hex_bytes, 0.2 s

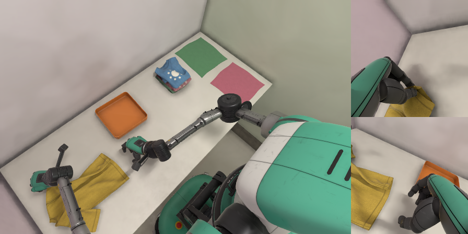R -115 893 269, -26 95 -16, -71 -7 70, 29, tips 15 16 124, 15 78 125, 7 43 74, -10 40 66, -22 39 60. L -439 941 165, -5 100 -1, 100 5 3, 0, tips 15 -38 126, 16 -52 126, 7 -45 63, -10 -43 56, -22 -42 51. Base. Camera 992, 9 88 46, 100 -10 0

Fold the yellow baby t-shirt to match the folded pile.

800800800800800800B2180080080080080080080080080080080080080080080085B7A682F86D81B8E6FFF800800800800800800800800800800800800800800800800800800
